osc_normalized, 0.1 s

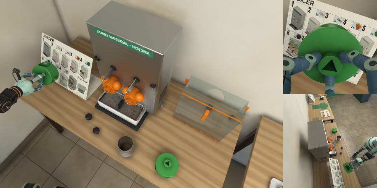R 610 -43 263, 89 -19 -41, -32 -90 -29, 33, tips 0 -24 146, 22 13 146, -21 12 146. Base. Camera 40 -637 1095, 53 4 -84, 10 -99 2

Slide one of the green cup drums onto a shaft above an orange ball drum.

[-0.011, -0.031, 0.042, -0.020, -0.108, -0.056, 0.75, 0.000, 0.000, 0.000, 0.000, 0.000, 0.000, 0.000, 0.000, 0.000, 0.000, 0.000, 0.000]
